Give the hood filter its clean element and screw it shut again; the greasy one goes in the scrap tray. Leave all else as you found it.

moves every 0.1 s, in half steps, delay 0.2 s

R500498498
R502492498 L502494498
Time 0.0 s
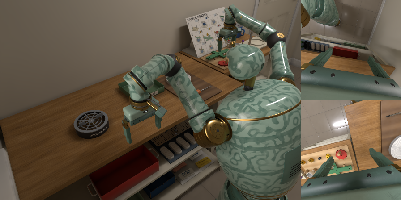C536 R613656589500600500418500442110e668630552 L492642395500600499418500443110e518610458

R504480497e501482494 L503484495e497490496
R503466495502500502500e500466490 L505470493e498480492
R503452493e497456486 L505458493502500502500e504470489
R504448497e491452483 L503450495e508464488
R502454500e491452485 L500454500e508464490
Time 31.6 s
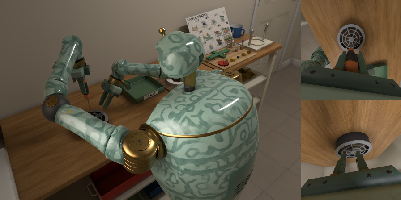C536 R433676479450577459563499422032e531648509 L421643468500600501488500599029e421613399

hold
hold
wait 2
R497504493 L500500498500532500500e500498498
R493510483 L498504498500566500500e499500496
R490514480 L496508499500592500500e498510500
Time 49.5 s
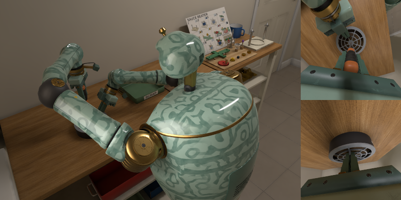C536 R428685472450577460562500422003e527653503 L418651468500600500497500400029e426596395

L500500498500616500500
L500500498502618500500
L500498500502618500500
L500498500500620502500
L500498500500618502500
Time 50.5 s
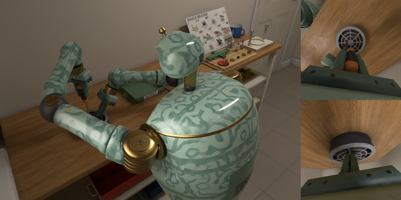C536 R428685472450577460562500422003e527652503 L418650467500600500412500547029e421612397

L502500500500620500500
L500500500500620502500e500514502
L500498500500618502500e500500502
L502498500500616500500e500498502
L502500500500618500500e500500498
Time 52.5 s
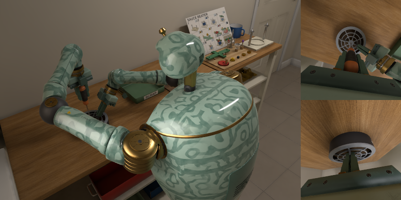C536 R428685472450577460562500422003e527653503 L418652467500600500552500585029e420612396

L500502500500384498500
L500502500500382498500
L502502502498382500500
L502502502498380500500
L502502500500382500500
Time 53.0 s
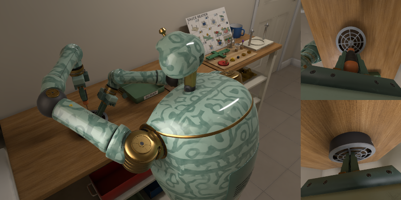C536 R428685472450577460562500422003e527653503 L418652467500600500455500590029e422605395

L500502500500384500500
L500502500500382498500
L500502502500380498500e506488501
L500502502498382500500e500502502
L500502500498384500500e498504500
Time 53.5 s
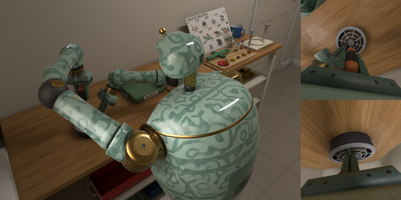C536 R428685472450577460562500422003e527653503 L418652467500600500401500487029e426596395

L500502500500384500500e498502498
L500502500500380500500e500500498
L502502500498382500500e500502498
L502502500498392500500e498504498
L500502498500432500500
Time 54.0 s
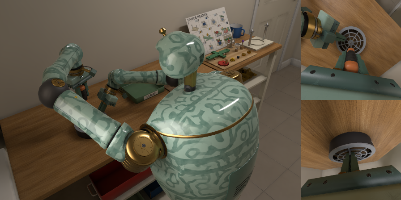C536 R428685472450577460562500422003e527653503 L418652467501600500458500409029e426596395

hold
L500502500
hold
L502500500
L502492500
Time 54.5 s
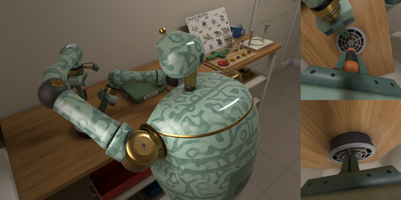C536 R428685472450577460562500422003e527652503 L418652467500600500498500400029e426596395

L500484500500510500500
L500486500500550500500
L502494500500594502500
L500498500500614502500
L500498500500618500500
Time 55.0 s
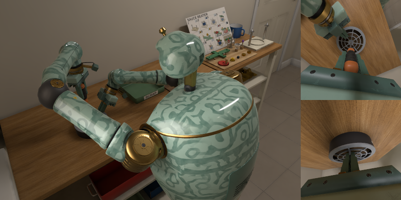C536 R428685472450577460562500422003e527652503 L418650467500600500472500404029e426597395

L500498498500618500500
L502500498500620500500
L502500500500618500500
L500498500502618500500
L500498500502616502500
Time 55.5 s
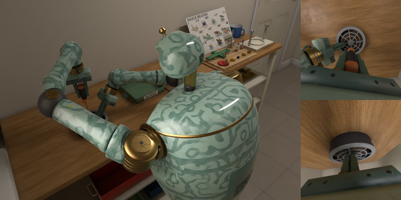C536 R428685472450577460562500422003e527652503 L418650467500600500401500483029e422606396

L500500500500616502500
L502500500500616500500
L502498500500618500500
L500498498502620502500
L500500500502618502500e499516504
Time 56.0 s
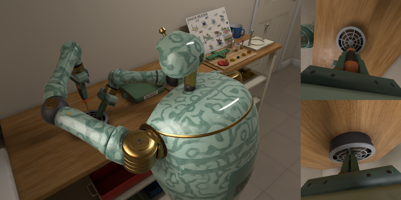C536 R428685472450577460562500422003e527652503 L418650467500600500441500581029e420615398

L502500500500618500500e500500502
L502498500500618500500e500496502
L500498498500618502500e500500498
L500498498502618502500e499500496
L500498500502618500500e500500500
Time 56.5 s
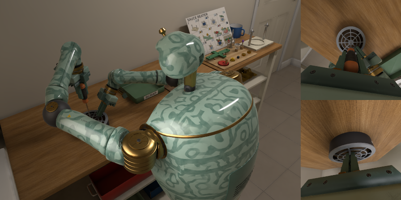C536 R428685472450577460562500422003e527653503 L418650467500600500556500583029e420619399

L500500500500618500500e500500500
L500500500500618500500e500500500
L502500498500612500500
L500508500500570500500
L500516500500516500500
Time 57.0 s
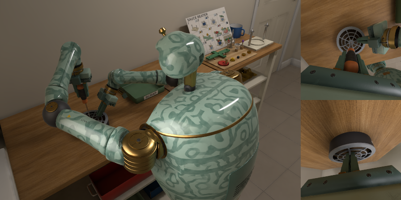C536 R428685472450577460562500422003e527653503 L418650467500600500600500497029e420619399

L502512500500454500500
L500502498500406500500
L500500500498386500500
L502500500498382500500
L502500500498380500500
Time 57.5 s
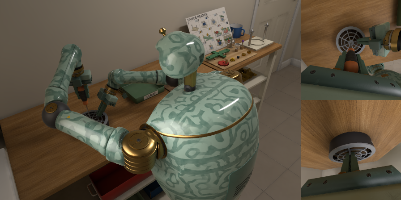C536 R428685472450577460562500422003e527653503 L418652467500600500597499524029e420620398

L502500500500382500500
L502500500500382500500
L500500500500382498500
L500500500500382498500
L502500502498382498500
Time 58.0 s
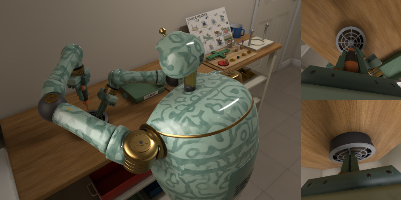C536 R428685472450577460562500422003e527653503 L418652467500600500510500600029e421608395

L502502502498384500500
L502502500500380500500
L502502500500380500500
L500502500500382498500
L500502500500382498500e511478504
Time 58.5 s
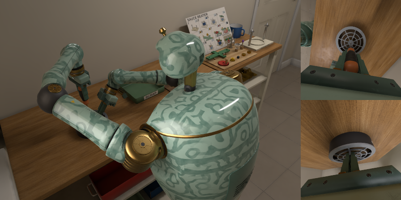C536 R428685472450577460562500422003e527653503 L418652467499600500415499552029e424599395

L500502500500382498500e504492499
L500502500498380500500e500502502
L500502500498382500500e498506498
L500502500500382500500e498502500
L500502500500382500500e500500498
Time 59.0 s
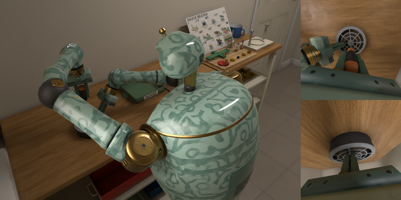C536 R428685472450577460562500422003e527653503 L418652467500600500410500456029e426596395

L500502500498382500500e502498502
L500502500498390500500e502498500
L502502498500432500500
hold
hold
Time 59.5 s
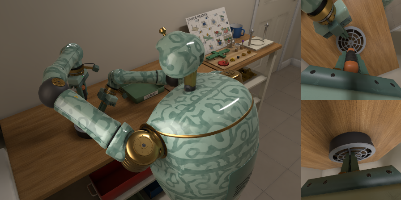C536 R428685472450577460562500422003e527652503 L418652467500600500494500400029e426596395

L500502500
L500500500
L500492500
L500484500500508500500
L502486500500548500500
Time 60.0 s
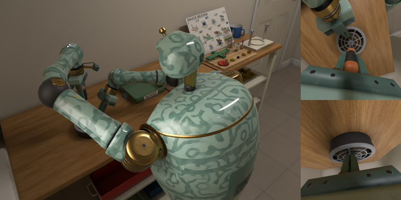C536 R428685472450577460562500422003e527652503 L418651467500600500498500400029e426595395

L502494500500590500500
L500498500500606500500
L500498500500610500500
L500498500502612500500
L500500498502610502500
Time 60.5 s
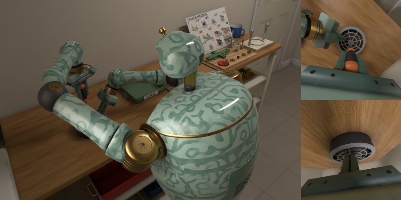C536 R428685472450577460562500422003e527652503 L418649468500600500437500422029e424599395

L502500498500610502500
L502498500500612500500
L500498500500610500500
L500500500500608502500
L502500500500612502500
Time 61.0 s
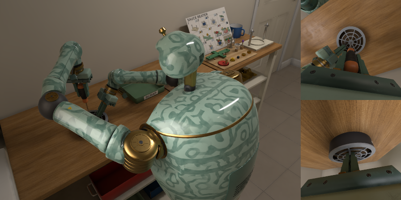C536 R428685472450577460562500422003e527652503 L418649467500600500403500526029e421610397

L502500500500612500500
L500500500500610500500
L500498500502608500500
L502498498502610500500e498514502
L502500498500602502500
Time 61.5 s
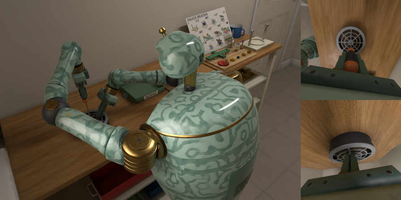C536 R428685472450577460562500422003e527652503 L418649467500600500464500593029e420617399

L500508498500564502500
L500516500500514500500
L502512500500458498500
L502504500500414500500
L502500500500396500500
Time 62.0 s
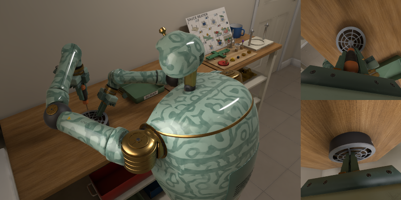C536 R428685472450577460562500422003e527652503 L418652467500600500509500600029e420621399

L500500500500392498500e501474494
L500500502500392498500
L500500502500392498500
L500500500500390500500
L500500500500392500500
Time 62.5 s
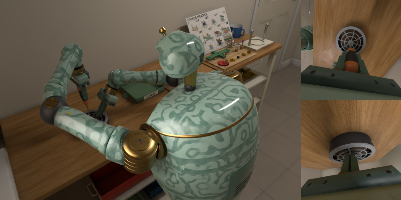C536 R428685472450577460562500422003e527652503 L418652467500600500421500561029e420612397

L500500500500394500500
L500500500500392498500
L500500500500392500500
L500500500498392500500
L500500500498392500500
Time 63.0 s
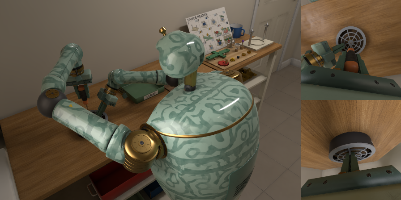C536 R428685472450577460562500422003e527652503 L418652467500600500404500473029e422605395

L500502500500394500500
L500502500500394500500
L500502498498390498500e510482500
L500500498498392498500e504494499
L502500500498402500500
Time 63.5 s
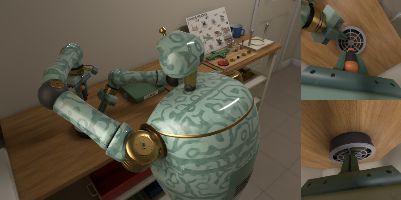C536 R428685472450577460562500422003e527652503 L418652467500600500483500401029e426596395

L502500500500438500500
L502500500500478500500
hold
hold
L500474500
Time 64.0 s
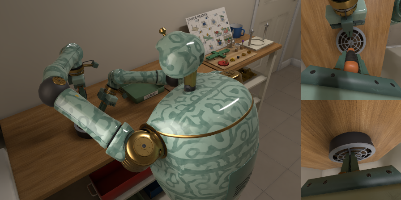C536 R428685472450577460562500422003e527653503 L418651467500600500530500405029e427594395

L499448496500504500500e504492499
L491436485500518500500e500492490
R500500498 L479442474500536500500e494496481
R500488498 L463460458500562500500
R500472498 L454482444500584500500
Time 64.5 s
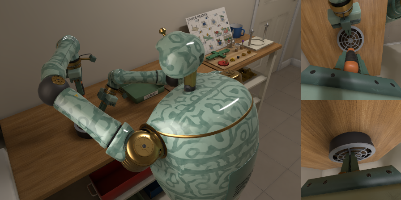C536 R428685472450577460562500422003e527653503 L416640465500600500517500401029e427593393

R500456498 L448494435500594500500
R502452498 L446496433500596500500
R502470500 L449498437500594500500
L450498441500592502500
R500498500 L460498451500574502500
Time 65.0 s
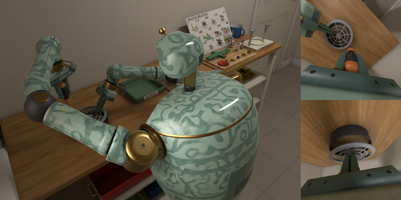C536 R428676472450577461562500422003e526648504 L403637450501600500444501417029e420599383

L473498467498550500500
L488498482498526500500
hold
hold
L502498500500500500500
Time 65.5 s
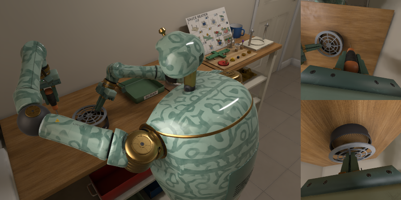C536 R428676472450577460562500422003e526648504 L395637440500600499411500454029e416605375

R506498501
R528500507
R554500516498498500500
R583500527498496500500
R603500535500496500500
R609500536500496500500
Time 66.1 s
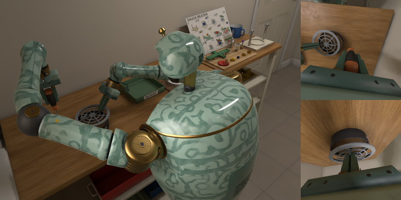C536 R433676474450577460562500422003e531649508 L395637440500600500411500454029e416605375

R611500535498494498500
R610504533498494498500
R604512533500496500500
R576534524500496500500
R545556514
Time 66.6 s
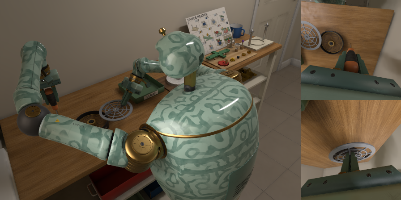C536 R465677485451576458565500424003e564653522 L395637441500600500411500454029e416605375

R522562506500498498500
R506552501
R502538500
R502528500500500500527
hold
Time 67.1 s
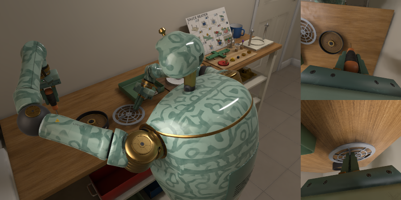C536 R473691487452576457567500425003e571660520 L395637440500600499411500454029e416605375

hold
hold
hold
hold
R510474508
R513448514502502500512
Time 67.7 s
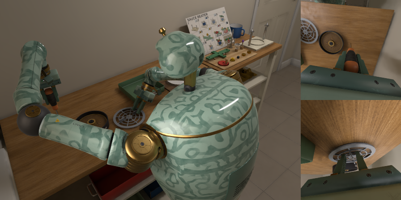C536 R473693487452576457566500425030e571661520 L395637441500600500411500454029e416605375

R482442500503514493500
R443452481504528487514
R414466466505536483500
R400476456505540483510
R395482451505544485500
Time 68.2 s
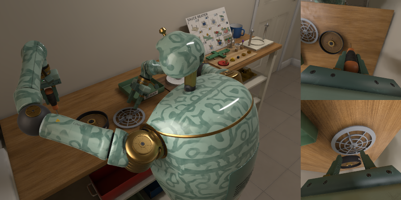C536 R467682487452581465555497417056e565653522 L395637441500600499411500454029e416605375

R395484453506544487500
R393482454506544489500
R395482453506544491500
R399482454507544493500
R406484457507540497500
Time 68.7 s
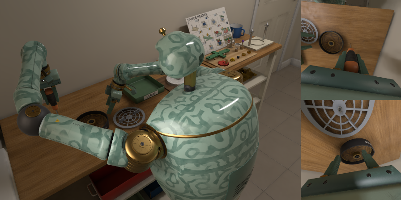C536 R435677473456589490514496401066e526638506 L395637441500600499411500454029e416605375

R430488467506530499500
R455490478504520499500
R480494492502510500500
R495498497
hold
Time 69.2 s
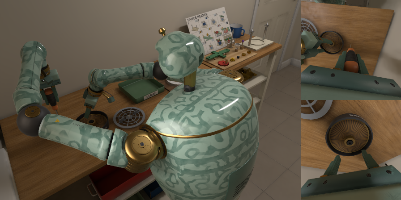C536 R418674466459591505489500401066e509632487 L395637440500600500411500454029e416605375

hold
hold
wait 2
R500528498500500500497
R502556498500500500497
R502564498
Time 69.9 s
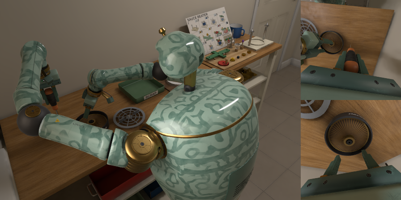C536 R418675466458591505489500401066e510632488 L395637440500600500411500454029e416605375

R502556500
R502544498
R502530500
R502516500
hold
